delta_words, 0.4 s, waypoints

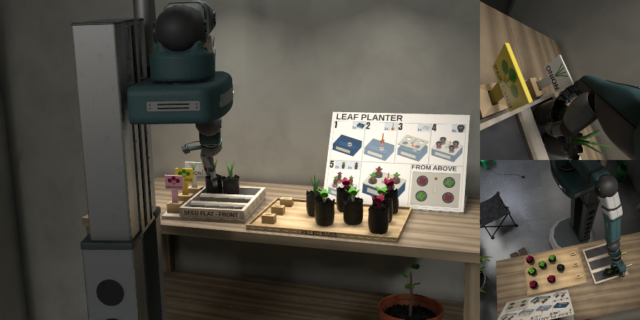R -106 566 2176, 17 98 3, -18 0 98, 46, tips 15 15 124, 21 77 125, 4 76 125. Base. Camera 634, -1 22 97, 100 4 0

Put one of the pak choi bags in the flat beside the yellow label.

R right 3 up 62 near 7 cw 2 tipleft 1 open 26t500488500i500514500m500514500 B500500500
